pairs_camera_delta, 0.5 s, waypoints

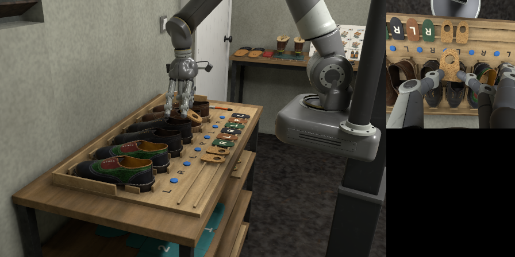R -23 -85 1342, 6 93 35, -32 36 -88, 28, tips 0 -27 176, 30 114 166, 0 25 178, -30 113 166. Base. Camera 641, 2 -92 -39

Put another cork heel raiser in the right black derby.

position x=-31 y=-32 z=+88 rotation rx=+6.2 ry=-6.6 rz=+16.3 grip=-15 thumb thumb_x=+0 thumb_y=+3 thumb_z=-1 index index_x=+0 index_y=-1 index_z=+1 middle middle_x=+0 middle_y=-4 middle_z=-2 ring ring_x=+0 ring_y=+0 ring_z=-1 | base forward=+0 left=+0 turn_left=+0.0
